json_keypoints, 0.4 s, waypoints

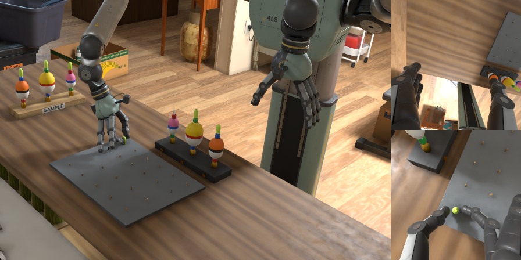R 461 -369 35, -14 48 -87, 97 26 -1, 21, tips 0 -20 145, 23 103 129, 0 19 147, -23 102 129. L 527 188 346, 0 0 -100, 0 -100 0, 126, tips 0 76 145, 23 -74 147, 0 -74 147, -23 -74 147. Base. Camera 1559 603 844, -75 -47 -46, -57 82 8
{"right": {"points": [477.0, -426.1, 139.7, 440.9, -374.2, 35.6, 480.5, -363.7, 35.2], "thumb": [0.0, -20.1, 144.9], "index": [23.0, 102.6, 129.3], "middle": [0.0, 18.6, 146.7], "ring": [-23.0, 102.4, 129.4]}, "left": {"points": [527.6, 188.3, 465.9, 527.3, 115.4, 345.8, 527.3, 261.5, 346.0], "thumb": [0.0, 75.7, 144.9], "index": [23.0, -74.1, 146.5], "middle": [0.0, -74.0, 146.5], "ring": [-23.0, -74.0, 146.5]}, "base": [0.0, 0.0, 0.000]}

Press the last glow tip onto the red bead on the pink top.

{"right": {"points": [476.5, -426.3, 133.9, 440.9, -374.5, 29.7, 480.0, -364.2, 29.3], "thumb": [0.0, -20.0, 144.8], "index": [23.0, 102.2, 129.4], "middle": [0.0, 17.6, 146.8], "ring": [-23.0, 102.2, 129.5]}, "left": {"points": [527.4, 188.6, 466.0, 527.0, 115.6, 346.0, 527.0, 261.7, 346.1]}}
